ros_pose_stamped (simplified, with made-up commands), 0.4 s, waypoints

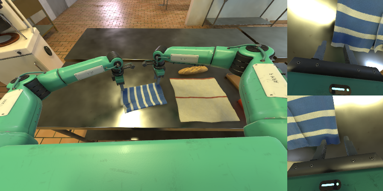R 632 -114 49, -3 1 -100, 98 19 -3, 47. L 580 132 51, -2 -1 -100, -98 -20 2, 46. Base. Camera 129 -2 586, 57 -2 -82, -3 -100 0
right_pose: {position: {x: 0.6317, y: -0.1137, z: 0.0493}, orientation: {x: -0.638, y: -0.770, z: 0.007, w: 0.014}}
right_gripper: {position: 0.0468}
left_pose: {position: {x: 0.5797, y: 0.1320, z: 0.0511}, orientation: {x: 0.776, y: -0.631, z: -0.006, w: 0.010}}
left_gripper: {position: 0.0462}
base: {forward: 0.0000, left: 0.0000, turn_left: 0.000}

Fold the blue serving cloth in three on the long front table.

right_pose: {position: {x: 0.6465, y: -0.1133, z: 0.0316}, orientation: {x: -0.636, y: -0.771, z: 0.005, w: 0.011}}
left_pose: {position: {x: 0.5950, y: 0.1309, z: 0.0336}, orientation: {x: 0.776, y: -0.631, z: -0.004, w: 0.009}}
base: {forward: -0.0001, left: 0.0000, turn_left: 0.000}
